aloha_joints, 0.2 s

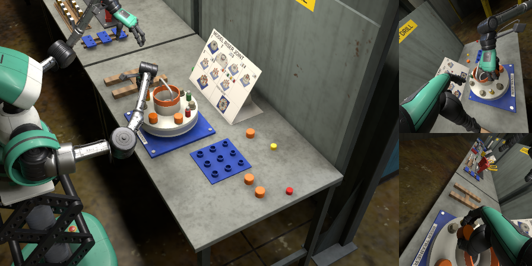R joints 88 10 -63 67 88 -76 -27, 554 88 1038, 0 -1 -100, 18 98 -1, 30, tips 15 25 124, 24 68 125, 6 73 125, -10 43 55, -22 42 51. L joints 90 32 -25 69 72 -109 -24, 577 250 1209, 0 1 -100, -65 76 1, 96, tips 15 12 123, 23 -106 124, 7 -106 125, -10 -40 66, -22 -39 60. Torso joints 248. Base. Camera 60 -1308 2220, 35 63 -70, 87 -49 -1
[1.574, 0.563, -0.445, 1.198, 1.251, -1.895, -0.411, 1.00, 0.015, 0.012, 0.123, 0.023, -0.106, 0.124, 0.007, -0.106, 0.125, -0.010, -0.040, 0.066, -0.022, -0.039, 0.060, 1.537, 0.175, -1.105, 1.176, 1.531, -1.334, -0.468, 0.31, 0.015, 0.025, 0.124, 0.024, 0.068, 0.125, 0.006, 0.073, 0.125, -0.010, 0.043, 0.055, -0.022, 0.042, 0.051, 0.248, 0.000, 0.000, 0.000]

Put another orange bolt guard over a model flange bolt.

[1.575, 0.561, -0.446, 1.199, 1.250, -1.895, -0.408, 1.00, 0.016, 0.012, 0.123, 0.024, -0.106, 0.124, 0.007, -0.107, 0.125, -0.010, -0.040, 0.066, -0.021, -0.039, 0.060, 1.513, 0.075, -1.115, 1.053, 1.530, -1.305, -0.588, 0.16, 0.016, 0.041, 0.120, 0.023, 0.063, 0.124, 0.006, 0.062, 0.122, -0.010, 0.043, 0.056, -0.022, 0.041, 0.051, 0.248, 0.000, 0.000, 0.000]
